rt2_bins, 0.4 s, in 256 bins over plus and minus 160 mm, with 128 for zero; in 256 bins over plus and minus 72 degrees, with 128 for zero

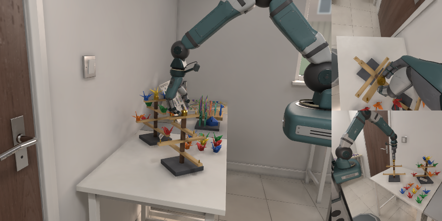R 545 60 271, -28 -48 -83, 50 66 -56, 32, tips 15 23 124, 23 70 125, 6 70 126. Base. Camera 108 1005 506, 47 -85 -23, -87 -49 3

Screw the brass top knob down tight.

0 122 129 128 127 136 216 170 128 128 128 128 128 128 128 128 128 128 128 128
